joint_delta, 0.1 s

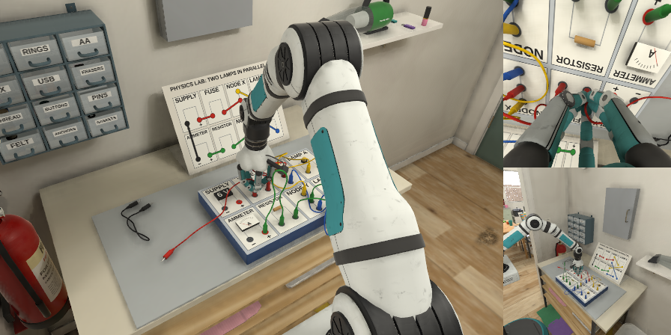R joints 17 48 87 0 44 -68, 637 -174 91, 1 0 -100, 62 78 0, 1, tips 0 -9 147, 8 -2 146, 4 7 147, -6 6 147, -9 -3 147. Torso joints 729. Base. Camera -35 255 811, 66 -41 -63, -52 -85 1

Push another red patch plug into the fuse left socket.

R500510499500494500517t500489500i508498501m505506501r496507501l492498501 T499 B500500500
